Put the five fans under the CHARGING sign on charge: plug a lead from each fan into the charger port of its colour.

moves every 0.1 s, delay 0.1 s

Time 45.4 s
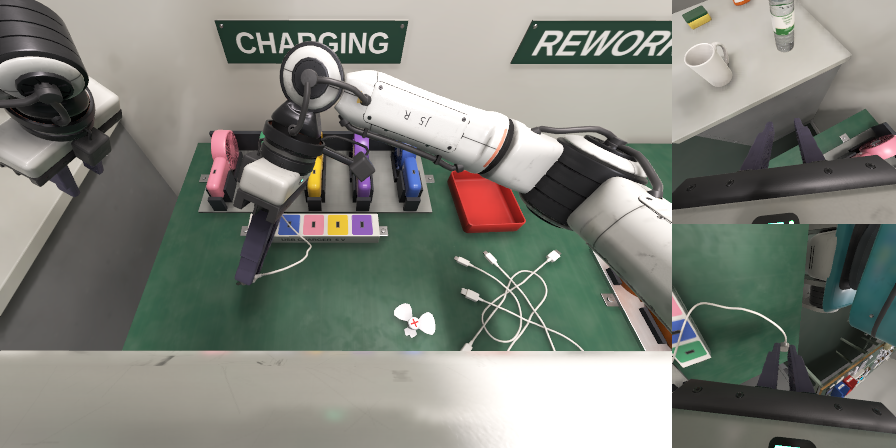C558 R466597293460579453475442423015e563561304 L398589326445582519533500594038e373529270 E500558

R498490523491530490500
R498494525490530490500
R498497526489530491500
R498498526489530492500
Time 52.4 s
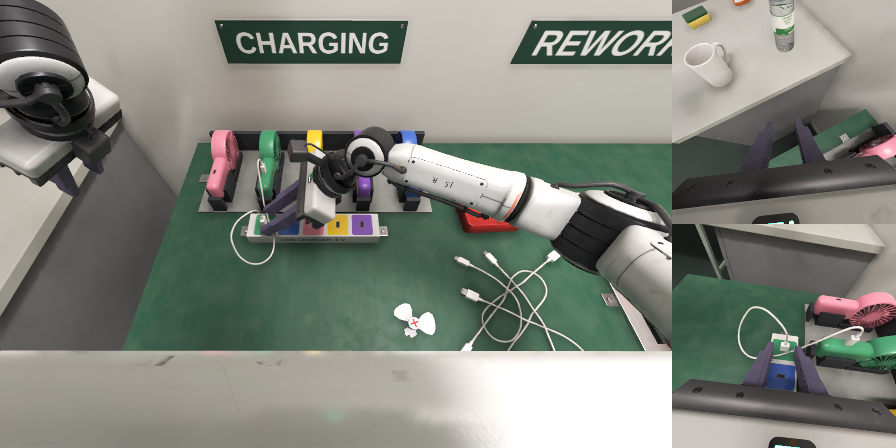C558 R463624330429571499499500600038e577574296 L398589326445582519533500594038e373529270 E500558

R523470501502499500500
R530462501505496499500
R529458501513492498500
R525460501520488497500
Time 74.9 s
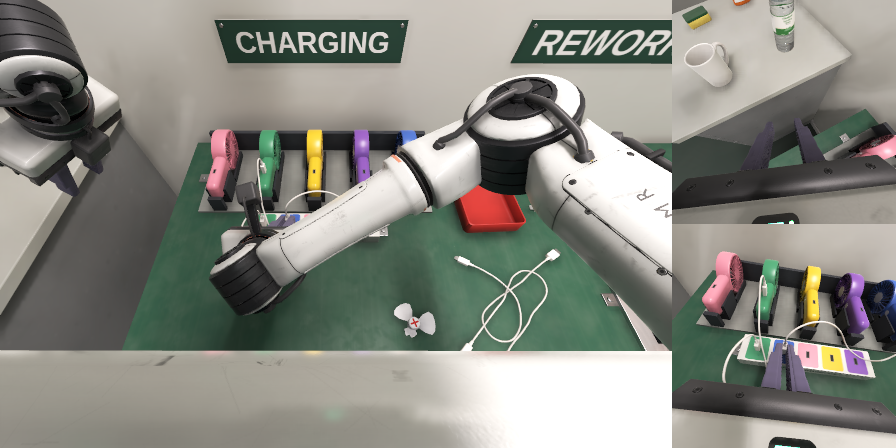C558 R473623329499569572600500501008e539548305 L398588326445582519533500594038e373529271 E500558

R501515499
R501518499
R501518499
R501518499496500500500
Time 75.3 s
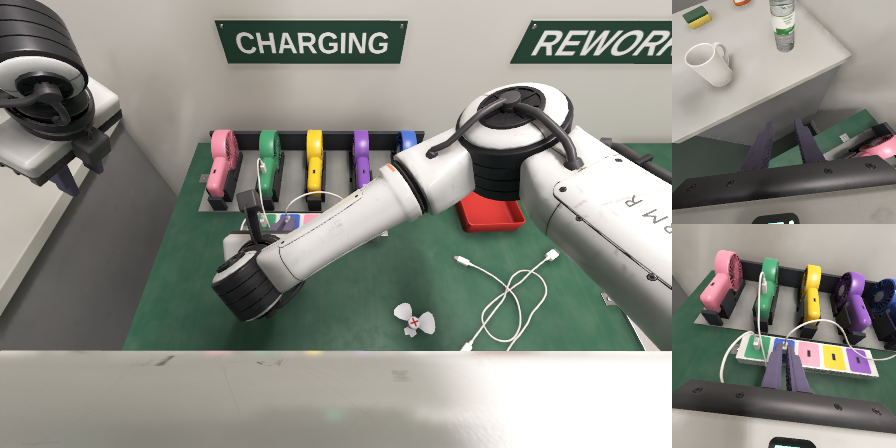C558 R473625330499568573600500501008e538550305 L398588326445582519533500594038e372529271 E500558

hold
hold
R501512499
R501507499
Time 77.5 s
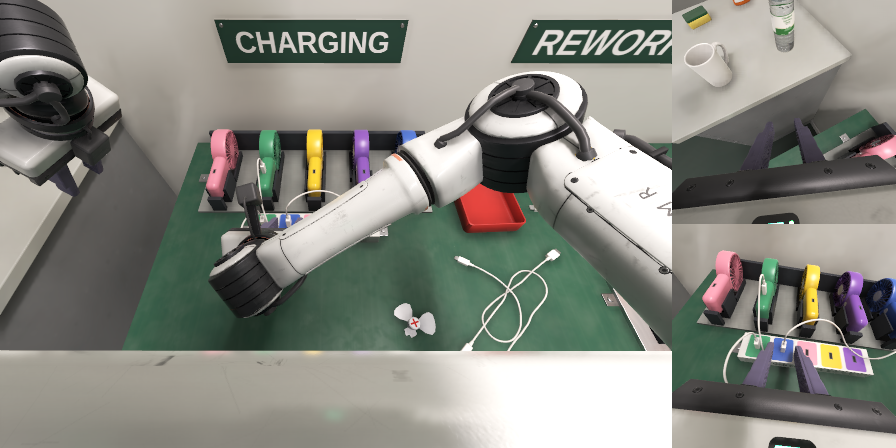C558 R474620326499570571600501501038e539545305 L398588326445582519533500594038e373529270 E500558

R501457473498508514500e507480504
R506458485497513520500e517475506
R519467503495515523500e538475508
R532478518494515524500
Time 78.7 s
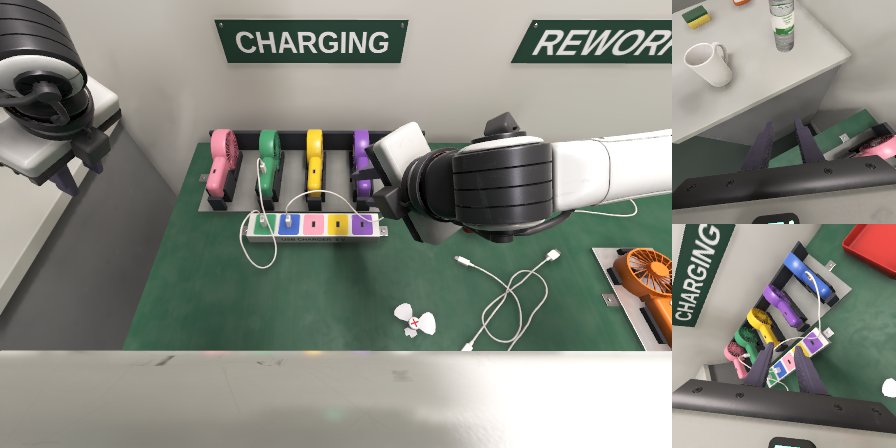C558 R515594328469575558543566438038e614542285 L398588326445582519533500594038e373529270 E500558

R551502497488516520500
R551503495487515520500
R550506493486515520500
R549509491485516519500
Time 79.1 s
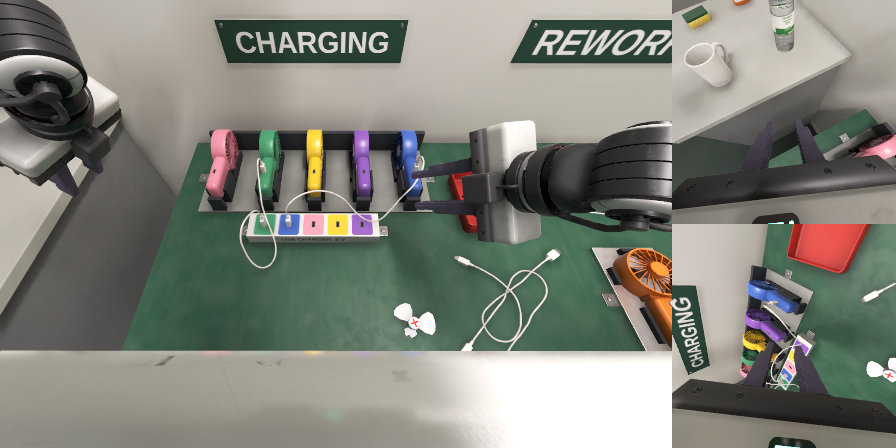C558 R534594326460575553511561422038e630541262 L398588326445582519533500594038e373529270 E500558

R546514488485516519500
R543519484485515518500
R536526480484515518500
R529532476483515518500
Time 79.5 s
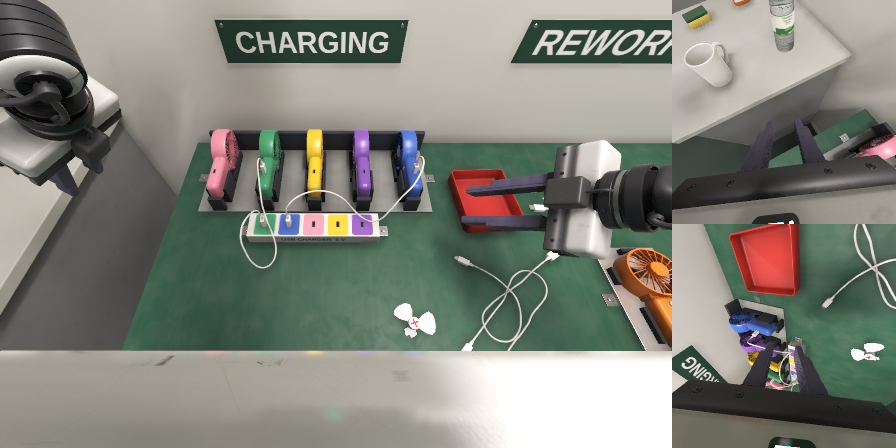C558 R557602320450573546472536411038e637534231 L398588326445582519533500594038e373529270 E500558

R522537476482515516500
R516538479483513514500
R508532486488509510500
R502522494494505505500
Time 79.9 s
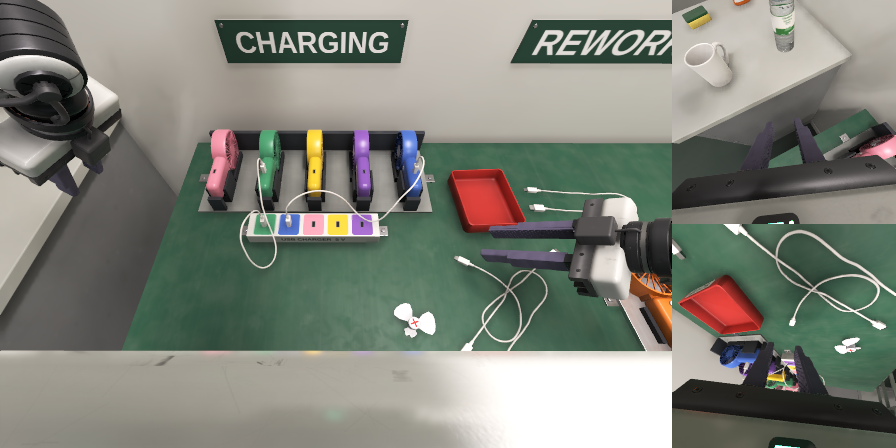C558 R566617311442571539449505414038e637533228 L398588326445582519533500594038e373529270 E500558

R499511498497502502500
R499504500
R500501500
hold
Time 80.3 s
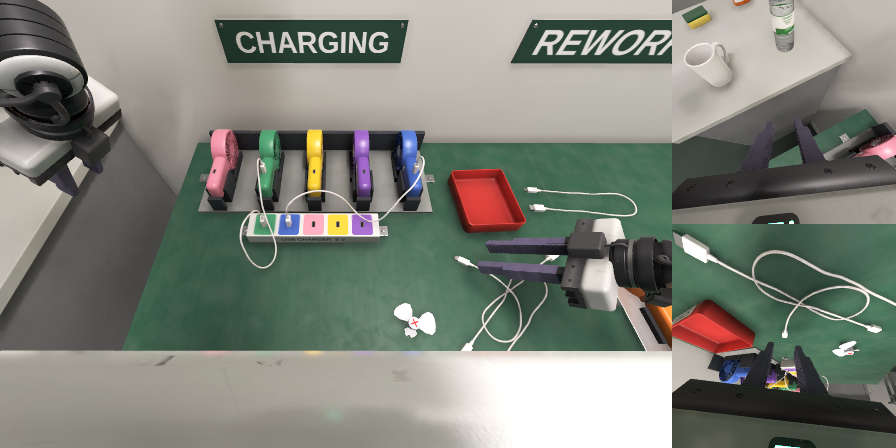C558 R565622310440571538446500416038e637534229 L398588326445582519533500594038e373529270 E500558

R500500500500499500491
R496505503
R492511505500499500500
R490518506500498500500
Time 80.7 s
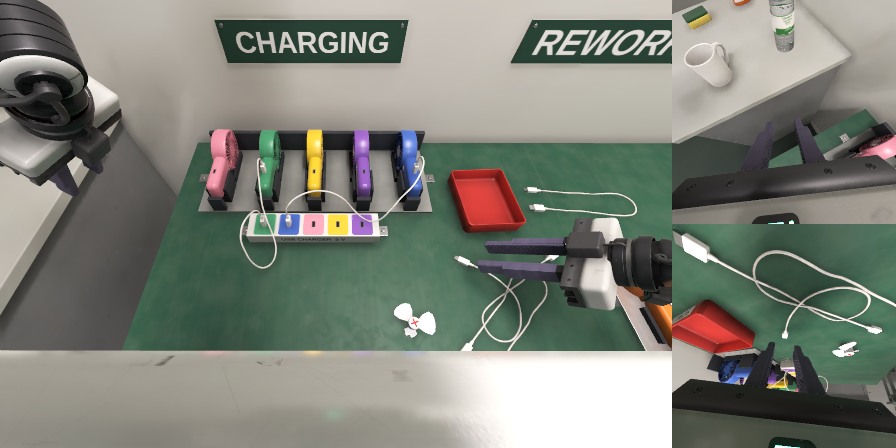C558 R564623311440571537447500415029e637536232 L398588326445582519533500594038e373529270 E500558

R491521507501497500500
R494518505
R497512502500500500500
R500506500
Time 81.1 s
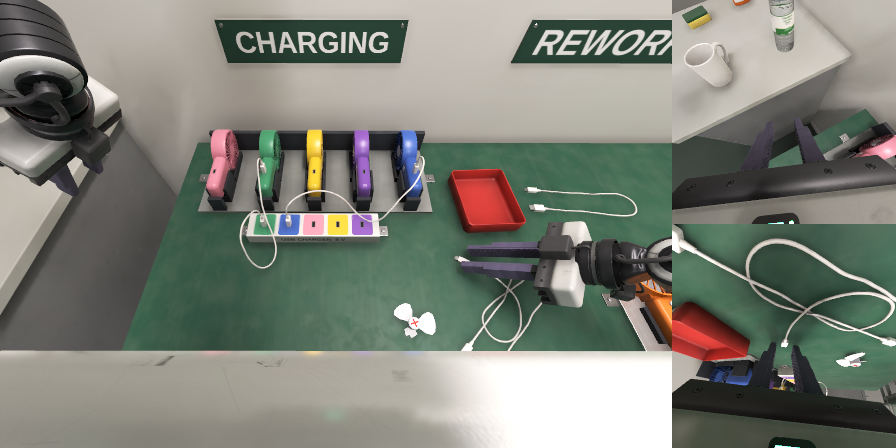C558 R561631313439571536450500414029e636540239 L398588326445582519533500594038e373529270 E500558

hold
hold
R500500500500500500471
hold
hold
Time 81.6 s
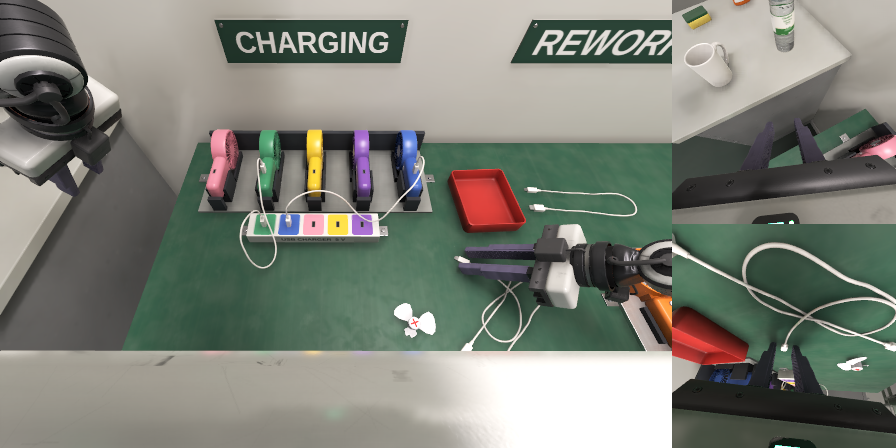C558 R561632313439571536449500414029e636540239 L398588326445582519533500594038e373529270 E500558

hold
hold
hold
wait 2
R501492500
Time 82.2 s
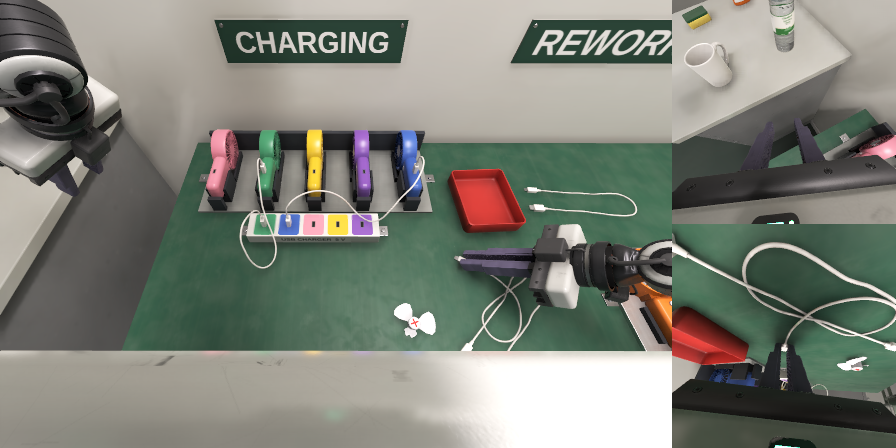C558 R561632313439571536449500414011e636540239 L398588326445582519533500594038e373529270 E500558

R504484500499501500500
R512473500495503501500
R522465500491505502500
R531463500488506503500
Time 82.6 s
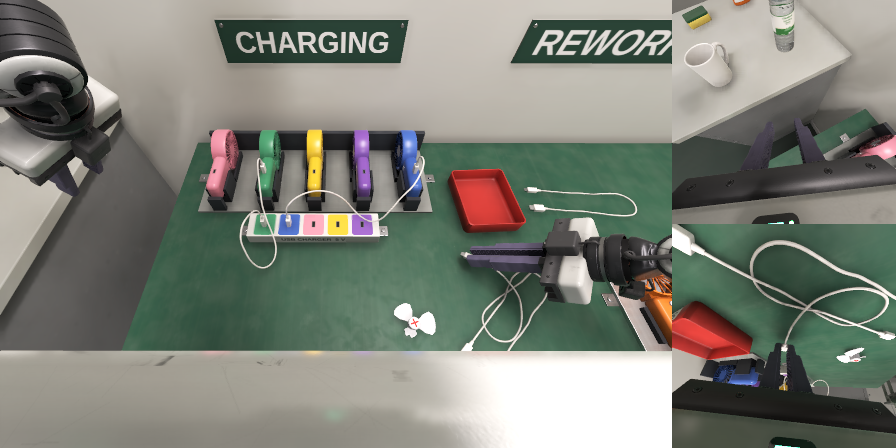C558 R565623313440572534447495416011e637535232 L398588326445582519533500594038e373529270 E500558

R538466500488506503500
R541470499488506502500
R543473499488507502500e500498489
R545474499488507502500e500502494
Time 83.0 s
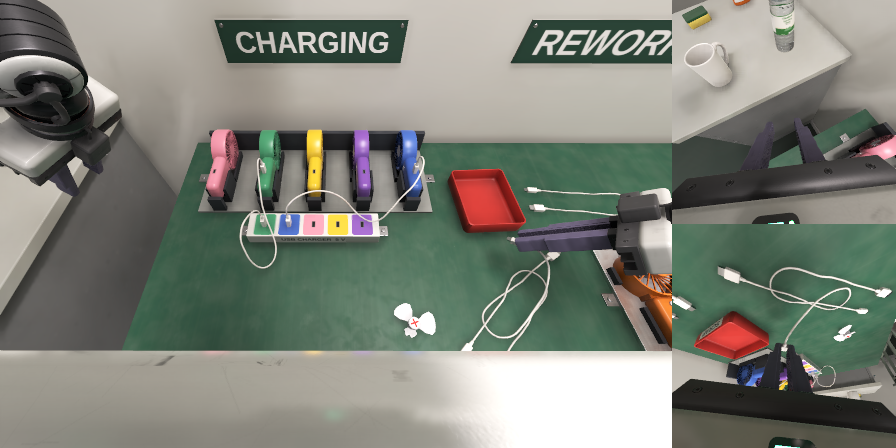C558 R582609313440576527439479424011e636532226 L398588326445582519533500594038e373529270 E500558

R545475499488507501500
R543474498487507501500
R541472497487508501500
R539468496488508500500
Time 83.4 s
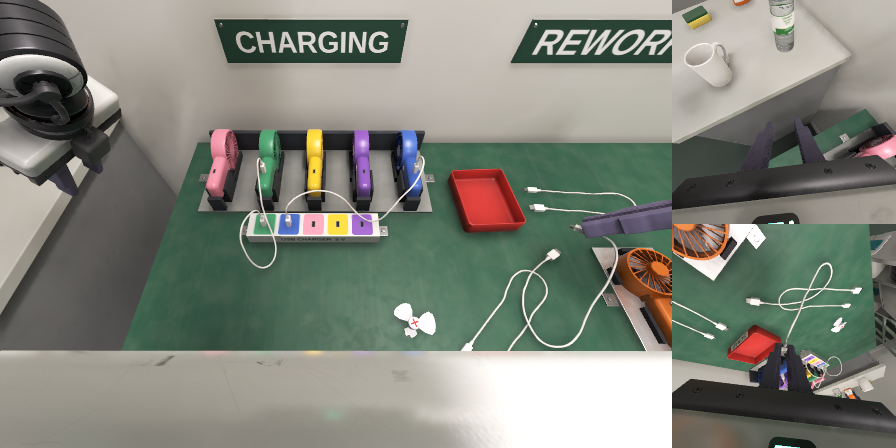C558 R601597313441578519432464436011e636533226 L398588326445582519533500594038e373529270 E500558

R537465495488507500500
R532463495488507500500
R525464495489507499500
R517472495492505499500
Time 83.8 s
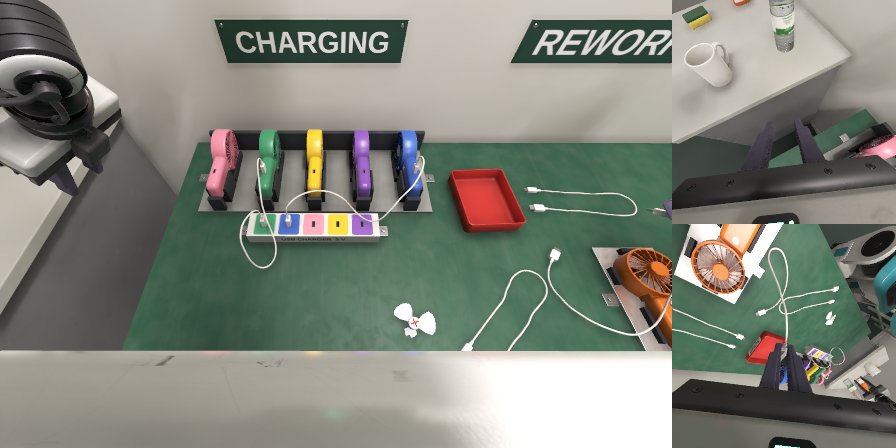C558 R616581311442581512425454452011e637533231 L398588326445582519533500594038e373529270 E500558

R509482496495502500500
R503492498497501500500
R500498500
hold
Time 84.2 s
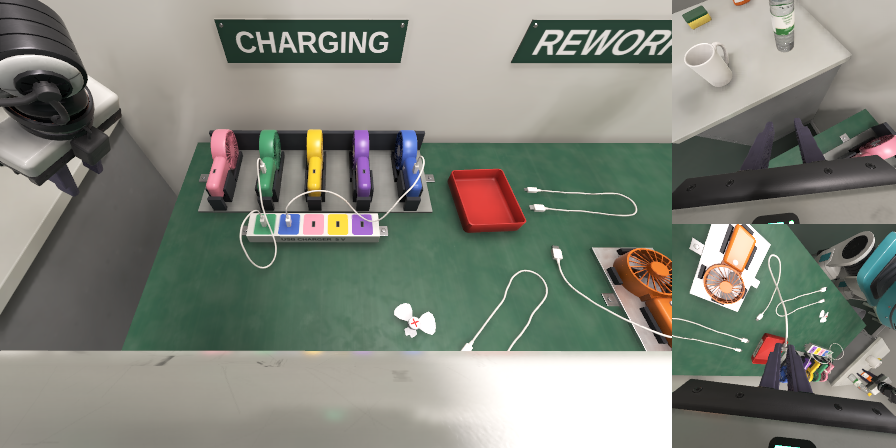C558 R620574310443582509423451458011e637533233 L398588326445582519533500594038e373529270 E500558

R500500500
hold
hold
hold
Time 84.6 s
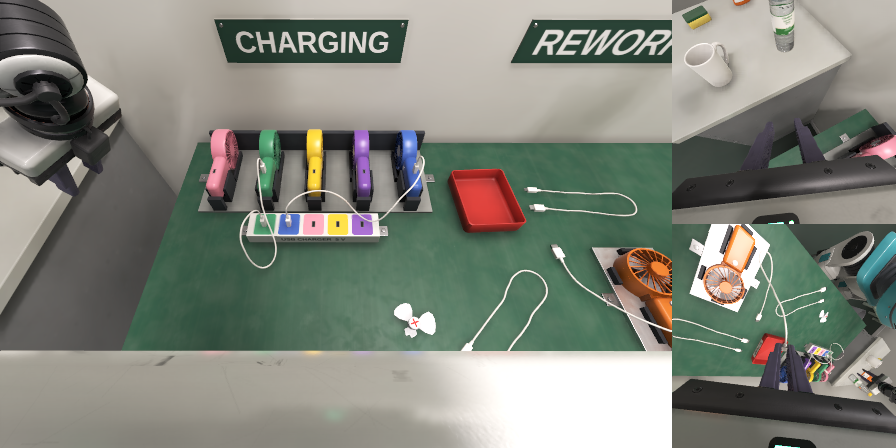C558 R620574310443582509423451458011e637533233 L398588326445582519533500594038e373529270 E500558

hold
hold
hold
hold
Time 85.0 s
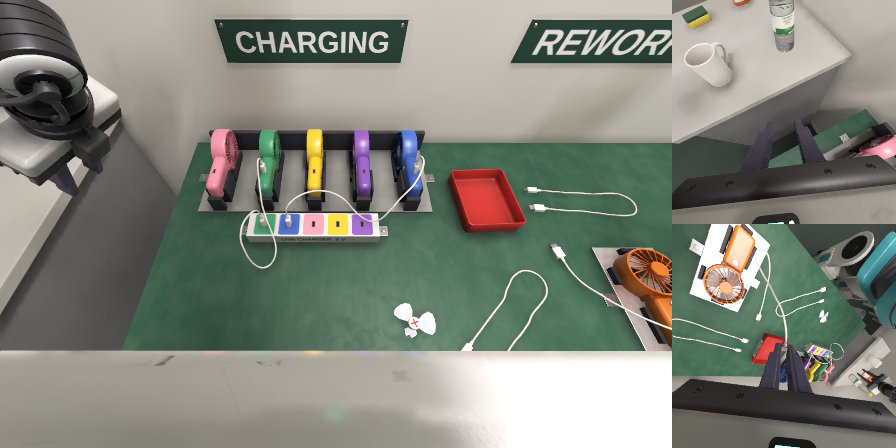C558 R620574310443582509423451458011e637533233 L398588326445582519533500594038e373529270 E500558

hold
hold
hold
hold
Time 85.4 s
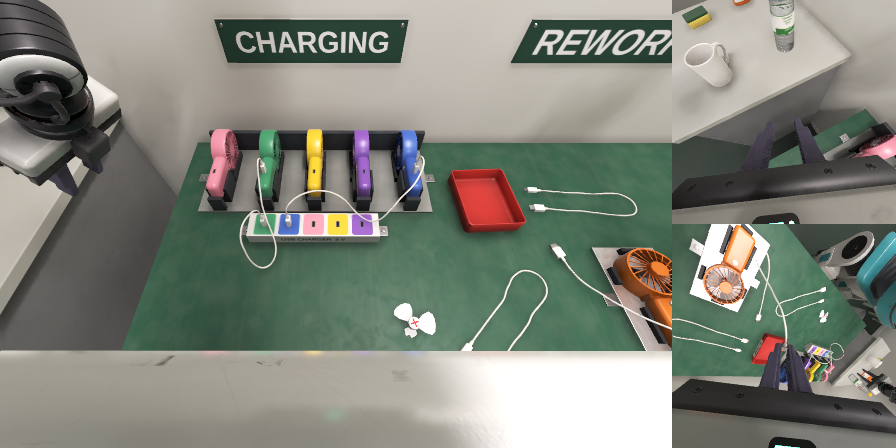C558 R620574310443582509423451458011e637533233 L398588326445582519533500594038e373529270 E500558

R493499501500501500500
R483497502498504500500
R468494505495508501500
R455491507491511503500
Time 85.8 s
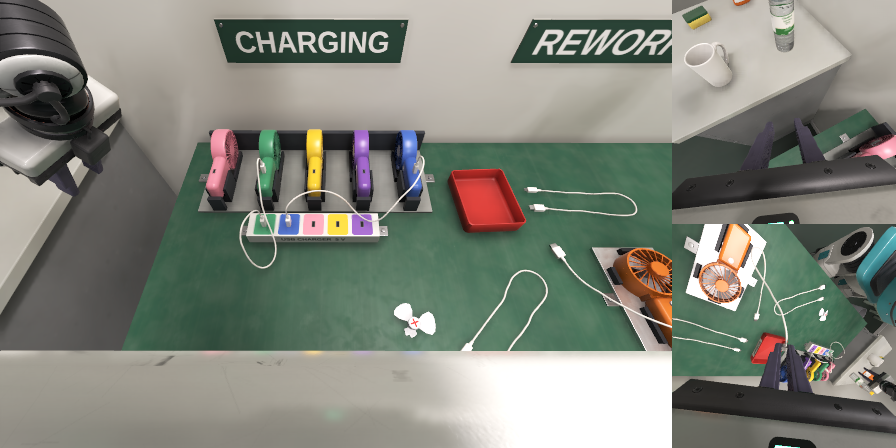C558 R615573310444582509421451463011e637533232 L398588326445582519533500594038e373529270 E500558

R447491507489513504500
R445491508489514504500
R445492507489515504500
R445493507489515504500
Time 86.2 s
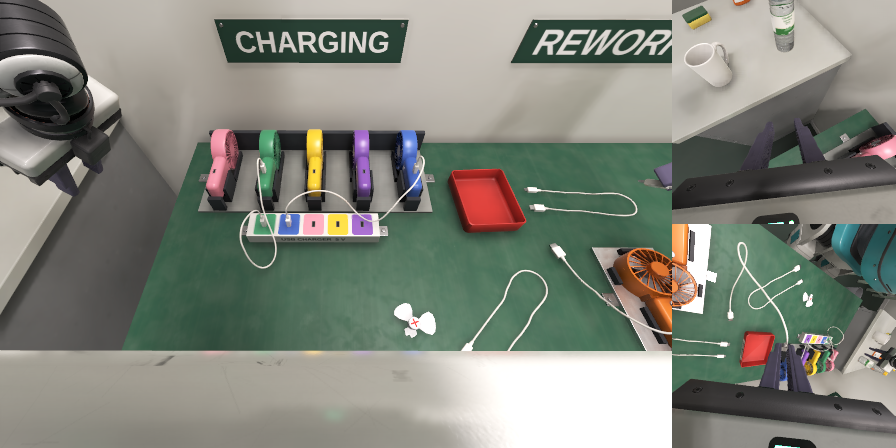C558 R592569313442581508419443487011e636533236 L398588326445582519533500594038e373529270 E500558

R444495507488515504500
R444496507488514504500
R444497506488514504500e496499525 Le500500499
R444498505488514504500
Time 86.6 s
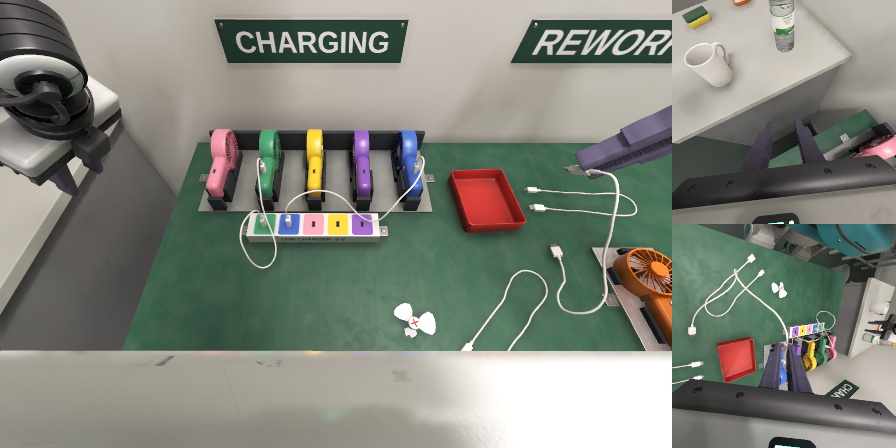C558 R567567316440580506422440515011e635534246 L398588326445582519533500594038e373529270 E500558

R445500505489515503500
R445503505488515503500
R444505504488514504500
R444507503488514504500e487499535
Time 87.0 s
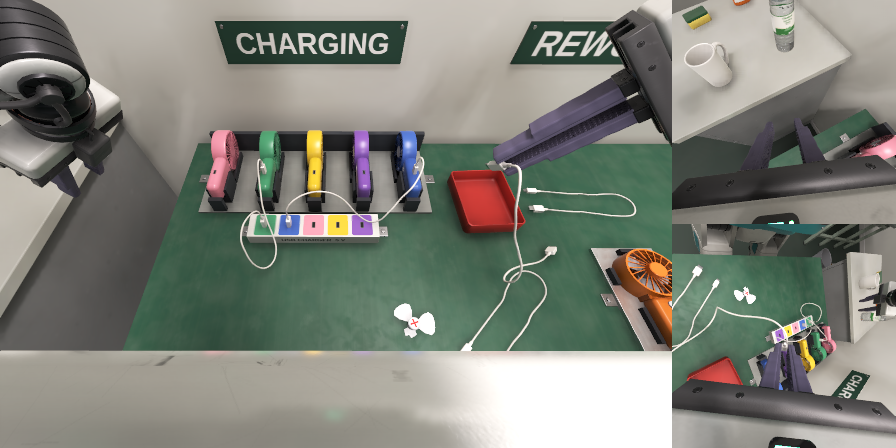C558 R543569317438578505430442542011e631536261 L398589326445582519533500594038e373530270 E500558

R445511502488514503500
R446513502488514503500
R446515504487514503500
R447517507487514503500
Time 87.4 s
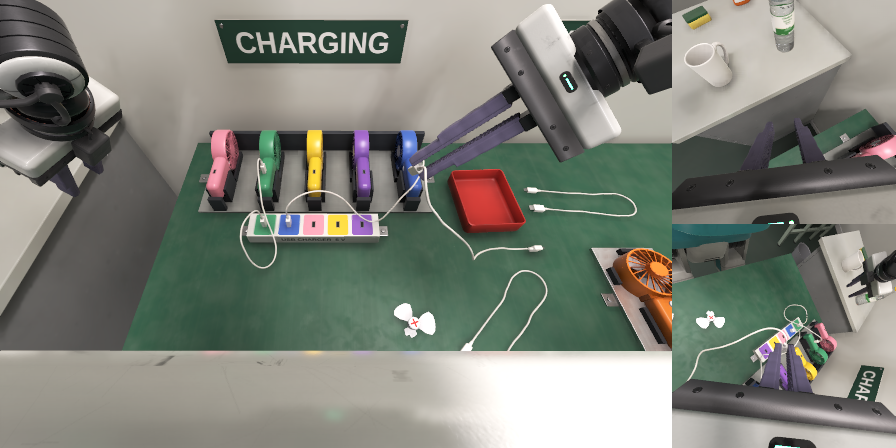C558 R521572318436576504442448563011e625535273 L398588326445582519533500594038e373530270 E500558

R449518514487514503500
R453517522487514503500
R461515533487514502500
R470514543488514502500
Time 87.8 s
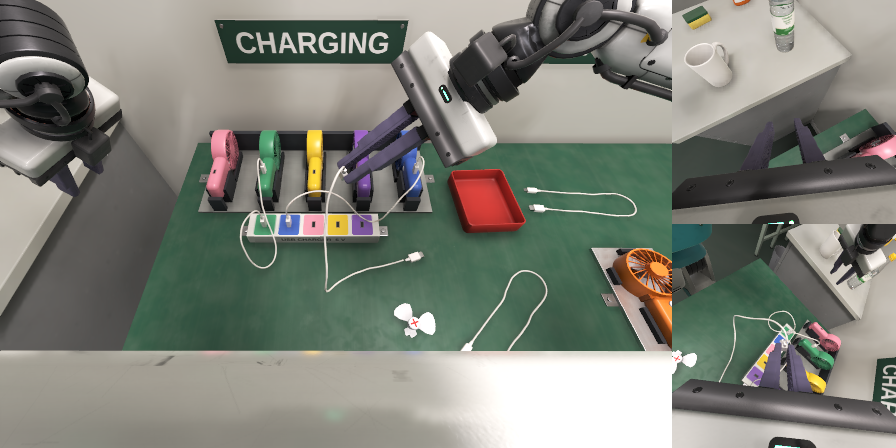C558 R499580323433575501458461582011e610538289 L398588326445582519533500594038e373530270 E500558

R481513551488514502500
R490513555487515502500
R495519553487515502500
R497528546487514502500
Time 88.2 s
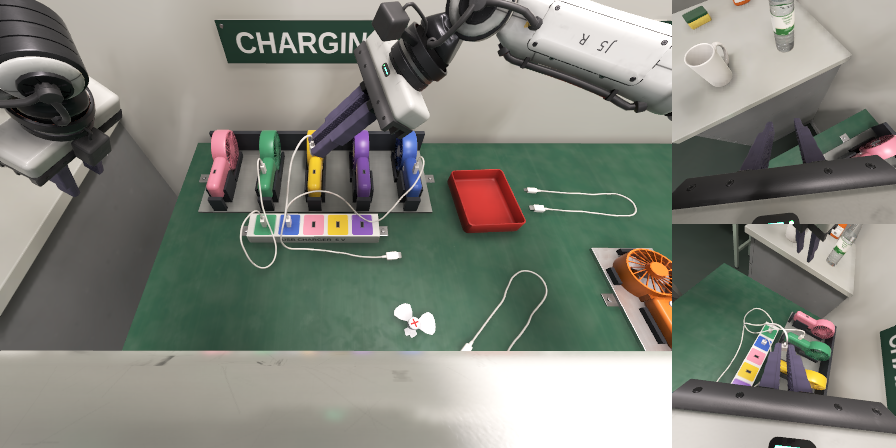C558 R488585343432573500477478595011e595542299 L398589326445582519533500594038e373530270 E500558

R499540528488513502500
R502547511490511501500
R503539503493508501500
R502525501
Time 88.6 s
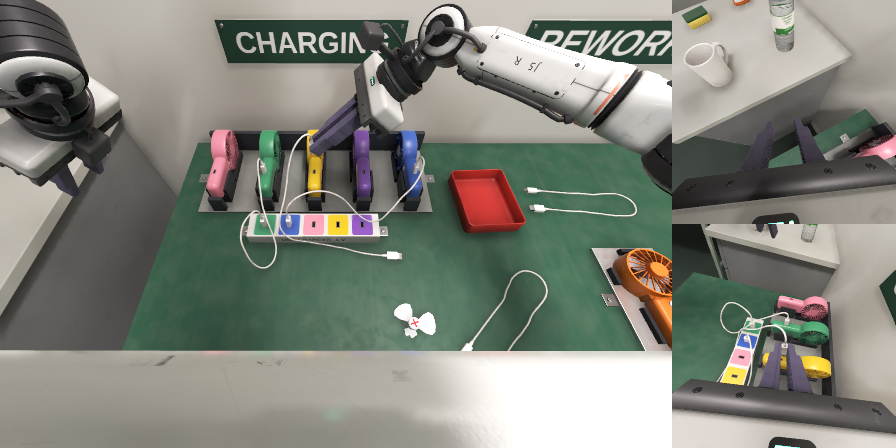C558 R487603356430571499497498600011e586552302 L398589326445582519533500594038e373530270 E500558

R501512500
hold
hold
R501500501
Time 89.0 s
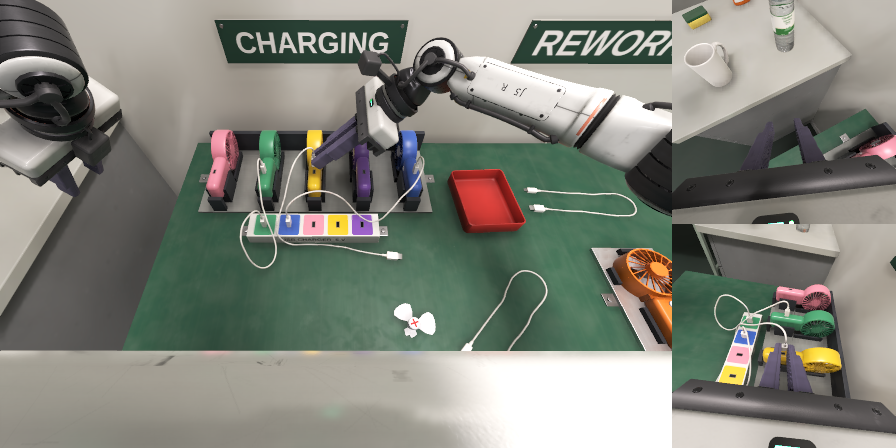C558 R487608356429571500498499600011e586553302 L398589326445582519533500594038e373530270 E500558

hold
hold
R500504499499501500500
R500507499
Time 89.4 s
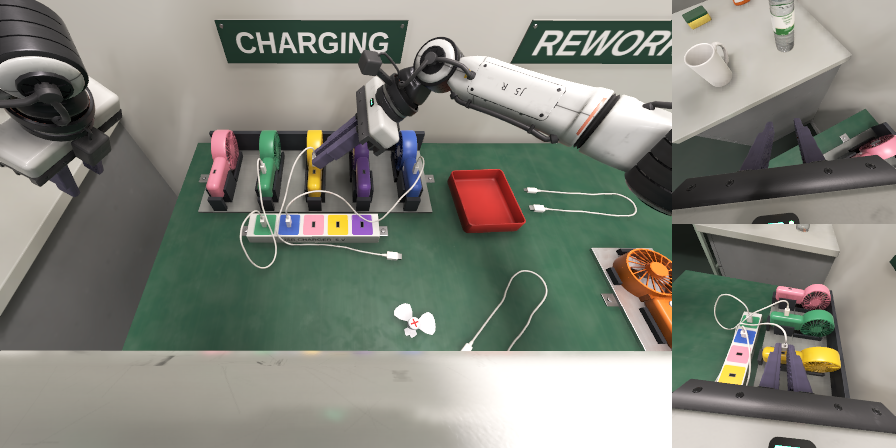C558 R487608356429571500499499600011e586553302 L398589326445582519533500594038e373530270 E500558

R501507500499500500500
R501505500
R500505500
R500506500
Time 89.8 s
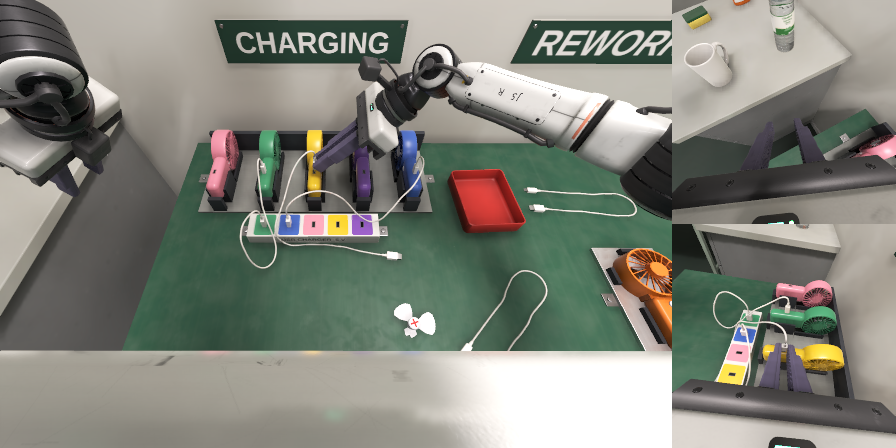C558 R487611356429571499499500600011e585555301 L398589326445582519533500594038e373530270 E500558

R500508500
R500510500
R500513499
R500516499
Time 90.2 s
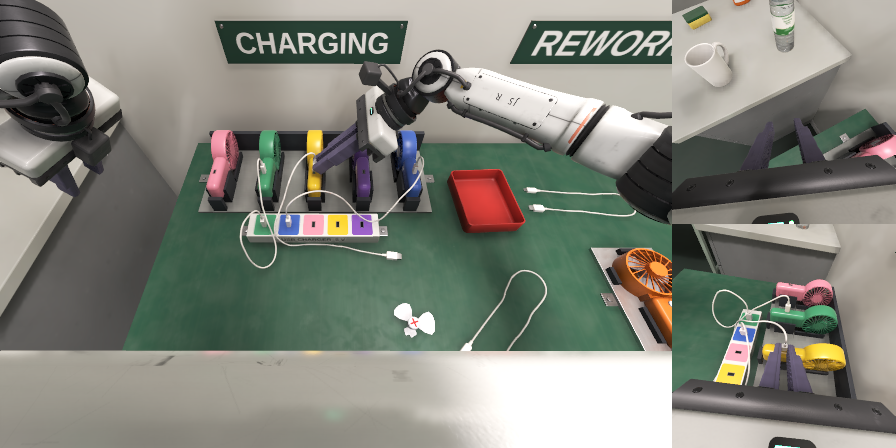C558 R487612356428570499499500600011e585556301 L398588326445582519533500594038e372530271 E500558

R500518499
R500521499
hold
hold
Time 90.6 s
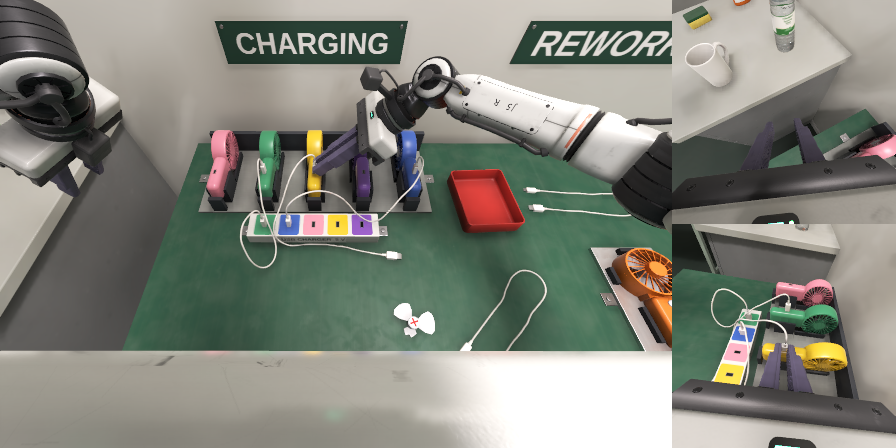C558 R487613356427569499499500600011e585558301 L398588326445582519533500594038e372530271 E500558

hold
R502513499
R502508499
R501504499499500496500
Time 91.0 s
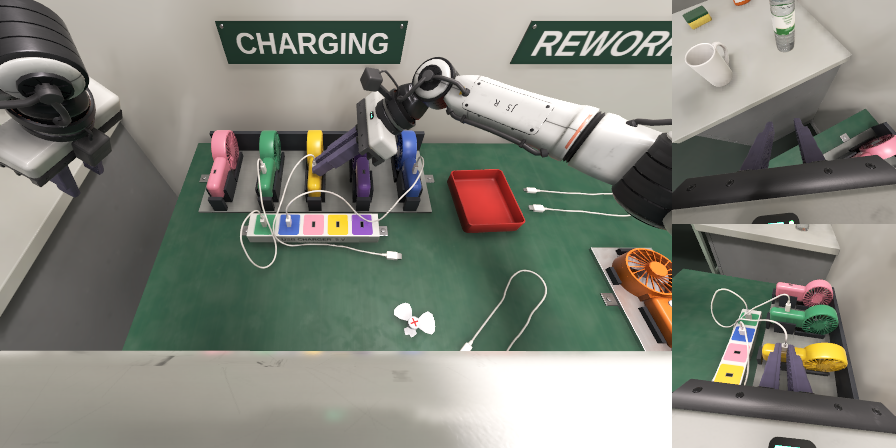C558 R487613356428569499499500600011e585557301 L398589326445582519533500594038e373530271 E500558

R501500500
R501499500
hold
hold
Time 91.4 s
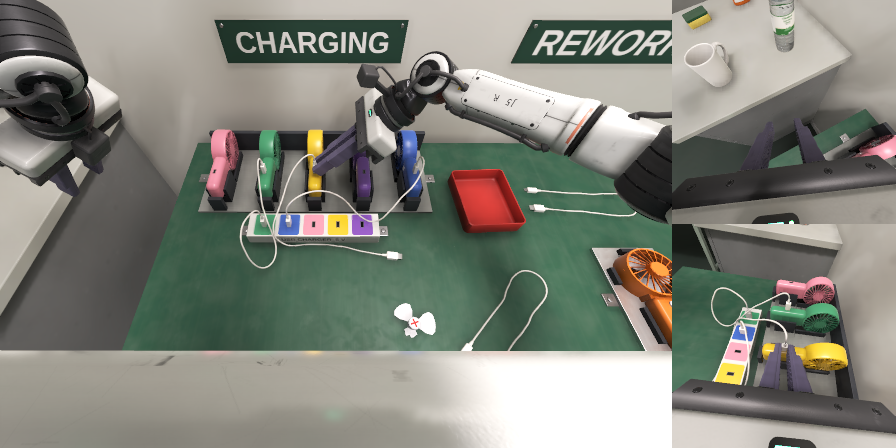C558 R487613356430571499499500600011e585556301 L398588326445582519533500594038e373530270 E500558

hold
hold
hold
R500499500
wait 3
R500500500500500500527
hold
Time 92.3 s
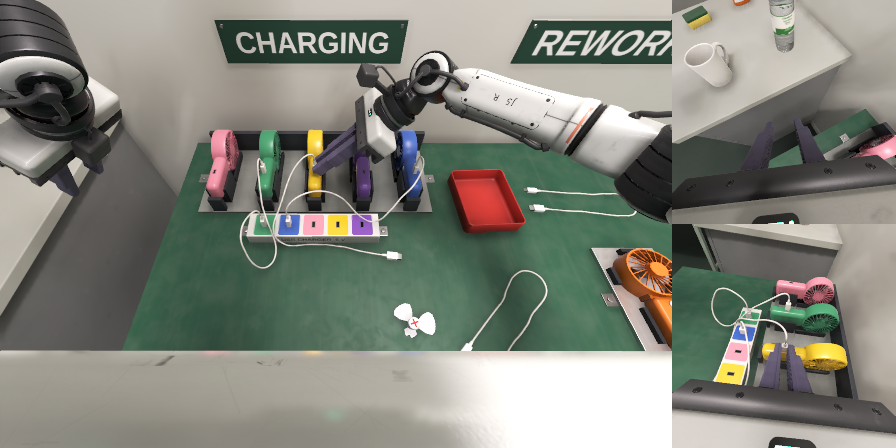C558 R487613356430571499499500600011e584555301 L398589326445582519533500594038e373530270 E500558

hold
hold
hold
hold
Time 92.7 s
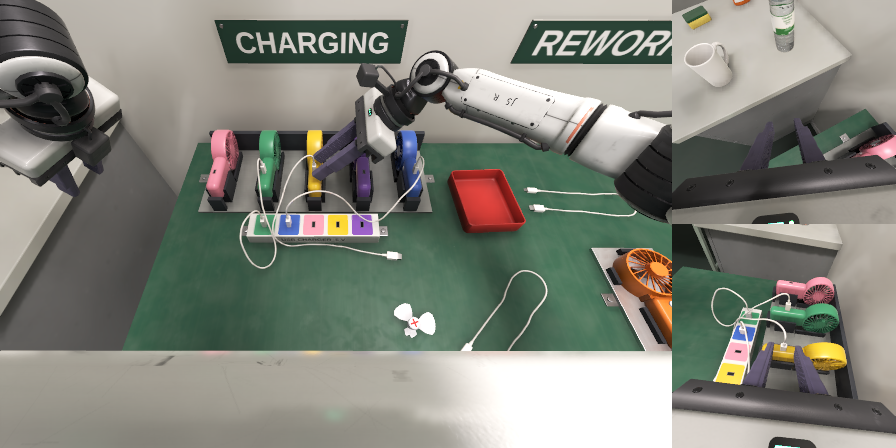C558 R487613356430571499499500600038e584555301 L398589326445582519533500594038e373530270 E500558

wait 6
R506493500 L507501499498503499500
R514484500 L517503499495507498500
R525469500 L529505498490514496500
R535460498 L538507497487521493500e509495511
